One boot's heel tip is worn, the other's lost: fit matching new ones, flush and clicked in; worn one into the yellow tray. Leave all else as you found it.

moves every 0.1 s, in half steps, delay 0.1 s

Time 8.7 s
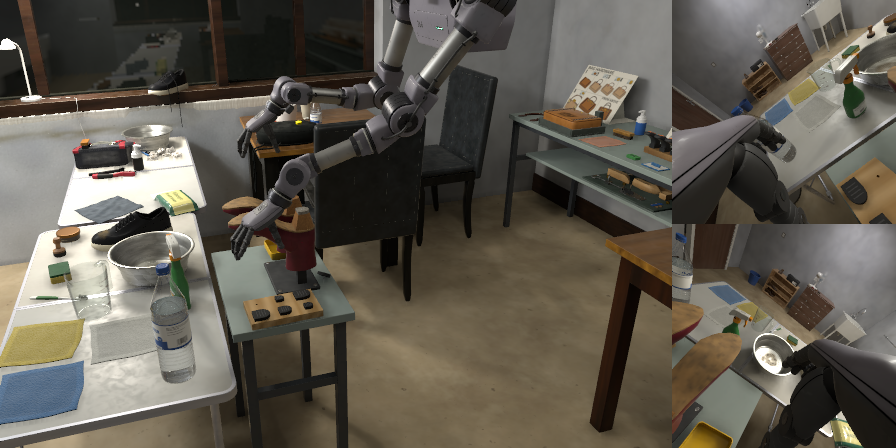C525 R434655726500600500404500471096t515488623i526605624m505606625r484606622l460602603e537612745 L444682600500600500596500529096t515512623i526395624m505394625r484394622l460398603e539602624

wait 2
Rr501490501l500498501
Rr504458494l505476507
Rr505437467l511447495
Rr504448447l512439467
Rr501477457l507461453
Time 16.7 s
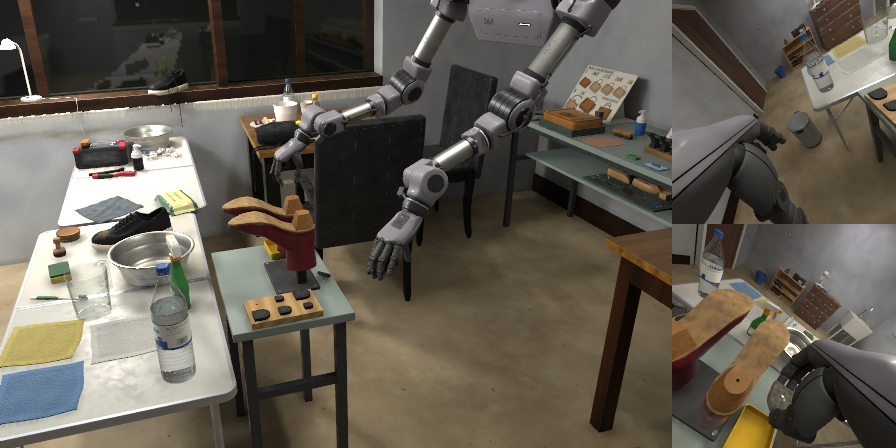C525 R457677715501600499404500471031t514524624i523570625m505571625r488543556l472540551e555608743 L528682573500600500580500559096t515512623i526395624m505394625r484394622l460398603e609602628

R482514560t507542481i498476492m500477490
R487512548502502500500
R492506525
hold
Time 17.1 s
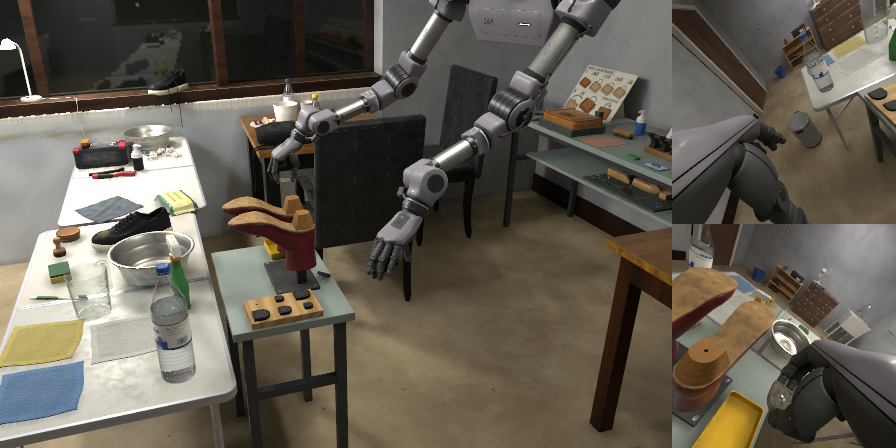C525 R453680727501600500404501471031t515524624i523570625m505571625r488543556l472540551e551605748 L528682573500600500580500559096t515512623i526395624m505394625r484394622l460398603e609602628

hold
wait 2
R500506500 L500506500e500506500
R500516500e502516500 L500516500e500516500
R502528500e502528502 L500528500e500528500
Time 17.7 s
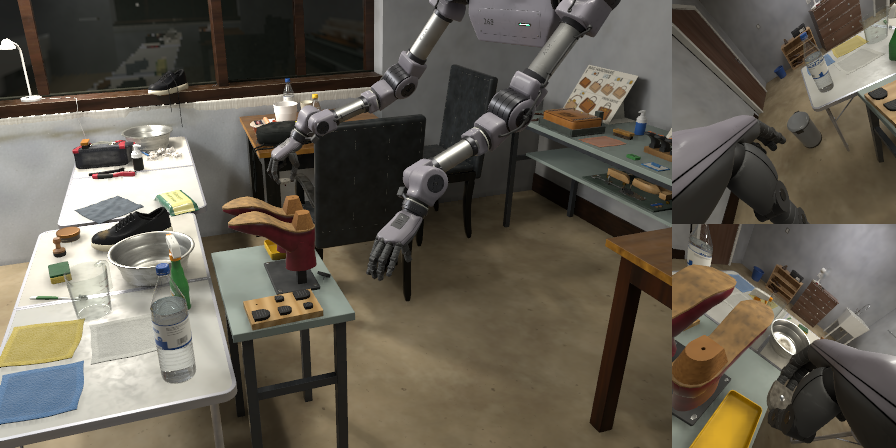C525 R453681727500600500404500472031t515524624i523570625m505571625r488543556l472540551e551605748 L528683573500600500580500559096t515512623i526395624m505394625r484394622l460398603e609602628

R502536500e502538502 L500536500e500536500
R500546500e500542498 L500544500e498540498
R498554500e498542491 L500552500e495538493
R498548500e499542496 L500548498e497538495
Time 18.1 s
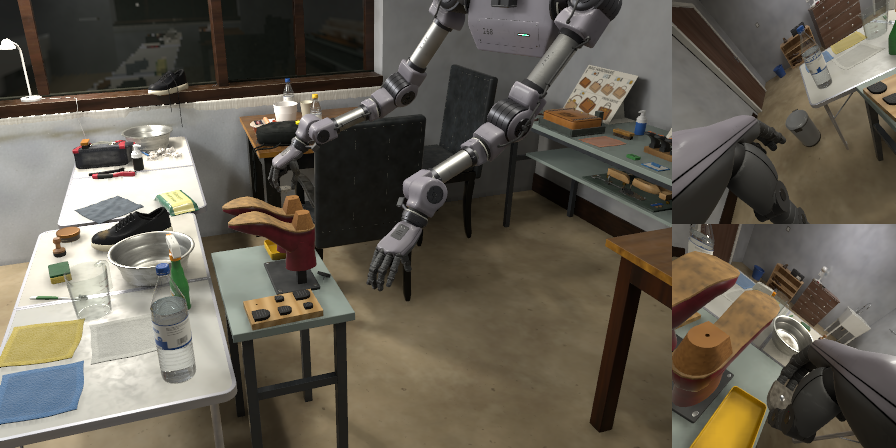C525 R453689727500600500404501472031t515524624i523570625m505571625r488543556l472540551e551612748 L528691573500600500580500559096t515512623i526395624m505394625r484394622l460398603e609610628

R500538498e502540502 L500540500e500540500
R500540500e502542502 L500540502e500540500
R500542500e500540500 L500542500e500540500
R500542500e500542500 L500544500e500542498
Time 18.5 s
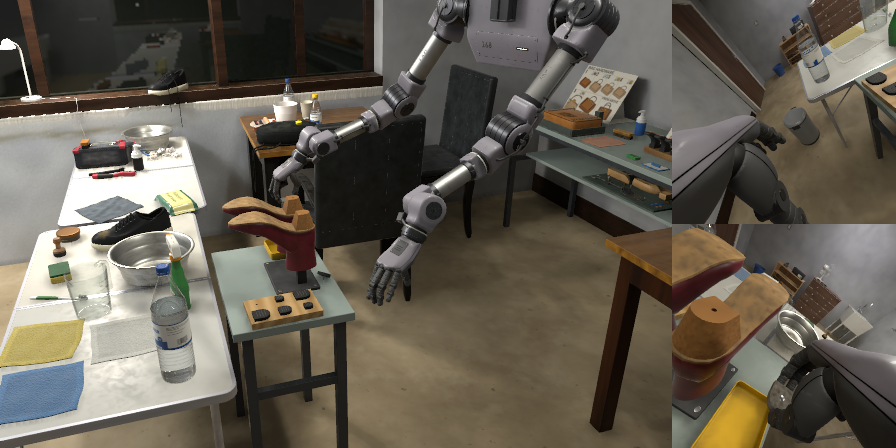C525 R453699727500600500404500472031t515524624i523570625m505571625r488543556l472540551e551622747 L528701573500600500580500559096t515512623i526395624m505394625r484394622l460398603e609618627

R500538500e502542502 L500538500e502542500
R500540500e502542502 L500540500e502542500
R500540500e500542502 L500542500e500542500
R500540500e500540500 L500540500e500540500
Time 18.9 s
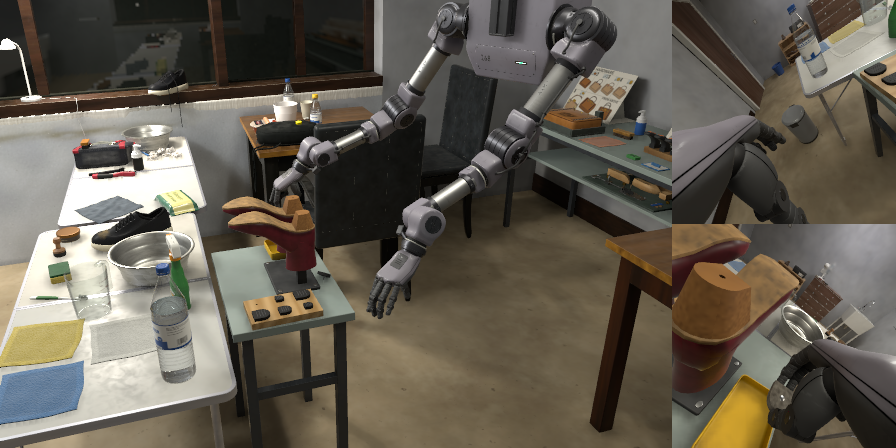C525 R453708727500600500404500472031t515524624i523570625m505571625r488543556l472540551e551631747 L528710573500600500580500559096t515512623i526395624m505394625r484394622l460398603e609628627

R500540500e500540500 L500538500e500540500
R498540500e500540500 L500540500e500540500
R500542500e500542500 L500542500e500542500
R500538500e502540502 L500538500e500542500
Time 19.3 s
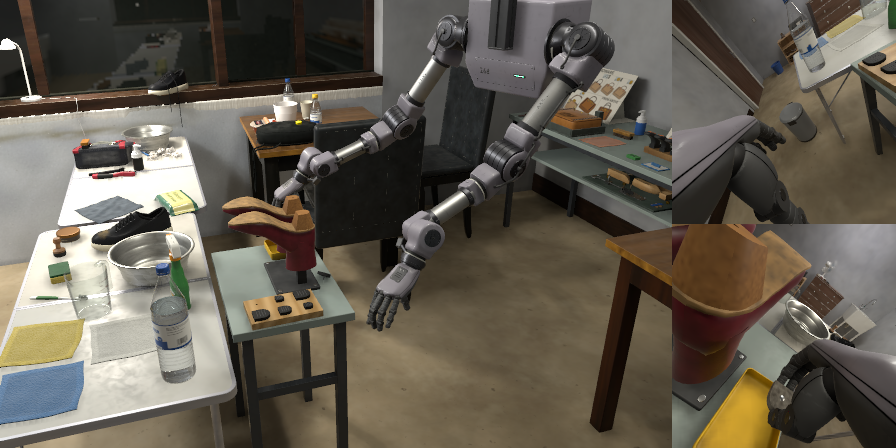C525 R453717727500600500404500472031t515524624i523570625m505571625r488543556l472540551e551640747 L528719573500600500580500559096t515512623i526395624m505394625r484394622l460398603e609637627

R500538500e502540502 L500538500e500540500
R500538500e502540502 L500540500e500542500
R500532500e503540507 L500532500e503544505
R500522500e504534509 L500522500e505538507
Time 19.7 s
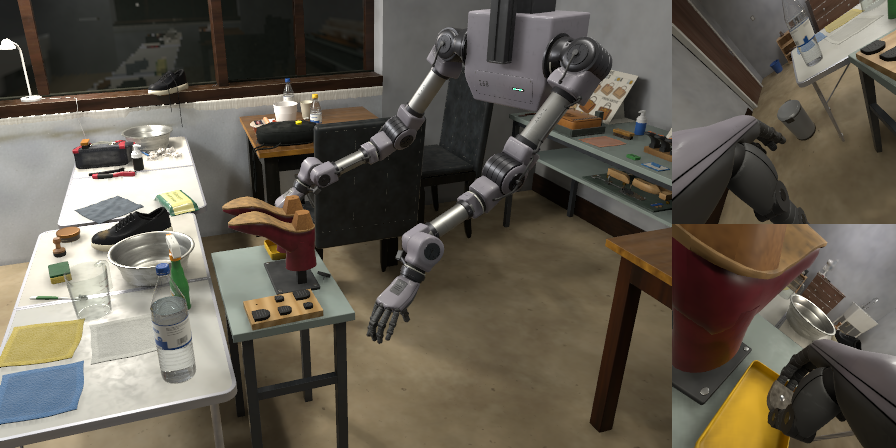C525 R453726727500600500404500472031t515524624i523570625m505571625r488543556l472540551e551649748 L528728573500600500580500559096t515512623i526395624m505394625r484394622l460398603e609646627

R500510502e503518505 L500512500e503520505
hold
hold
R500502498 L500500500
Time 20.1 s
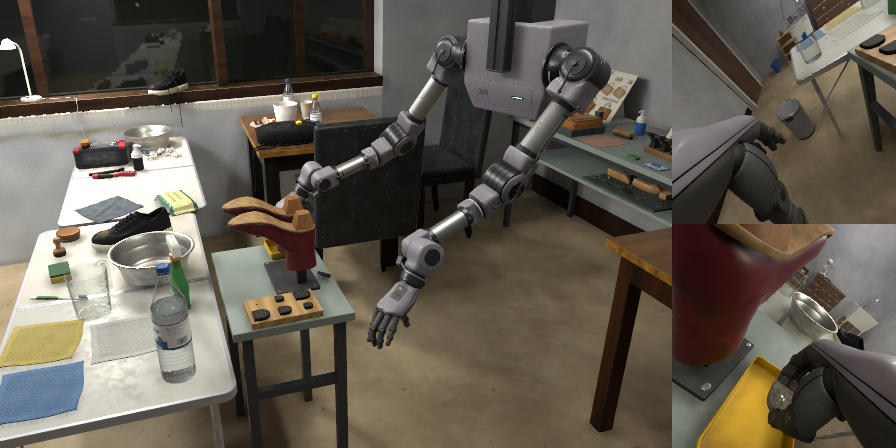C525 R453729727500600500404500472031t515524624i523570625m505571625r488543556l472540551e551653749 L528731573500600500580500559096t515512623i526395624m505394625r484394622l460398603e609651628

hold
R500502500
R500512500500498502500
R500526500
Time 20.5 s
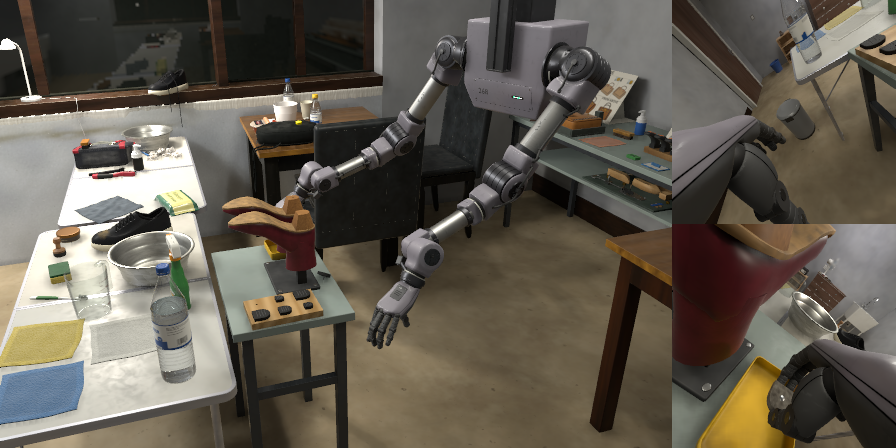C525 R453729727500600500404500472031t515524624i523570625m505571625r488543556l472540551e551653749 L528731573500600500580500559096t515512623i526395624m505394625r484394622l460398603e609651628

R500538500
R498542498
R498538498
R500530500
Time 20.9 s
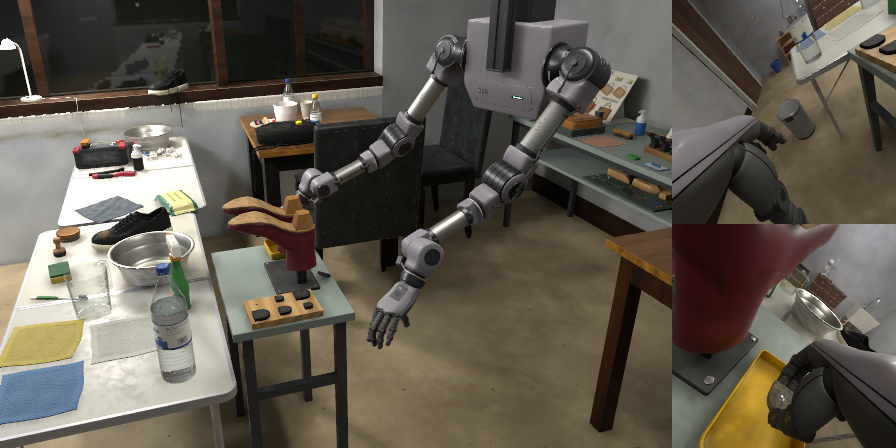C525 R453736727500600500404500471031t515524624i523570625m505571625r488543556l472540551e549653744 L528731573500600500580500559096t515512623i526395624m505394625r484394622l460398603e609651628

R500516500
hold
R500500500
hold
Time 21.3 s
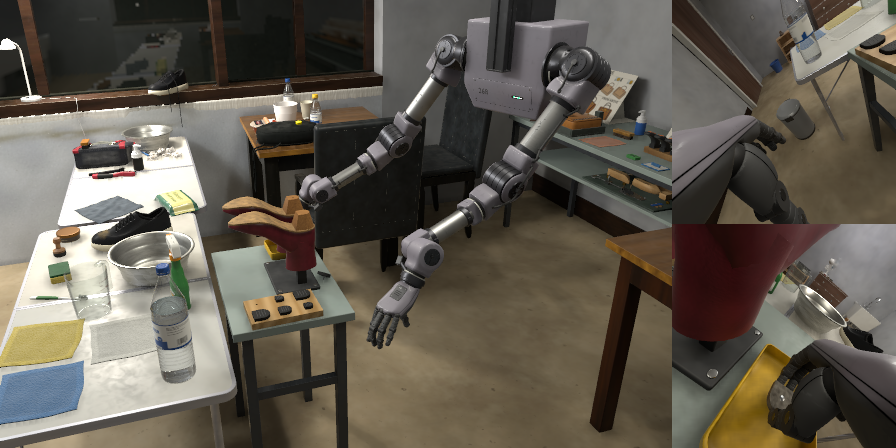C525 R453740727500600500404500471031t515524624i523570625m505571625r488543556l472540551e547653740 L528731573500600500580500559096t515512623i526395624m505394625r484394622l460398603e609651628

Rt505538484i498479494m500479492
Rt502518495i499490498m500490497
R500498500t500499500i500500499m500499500
R500496500i500501500m500501500
hold
R500498500t500501500i500501501m500501500
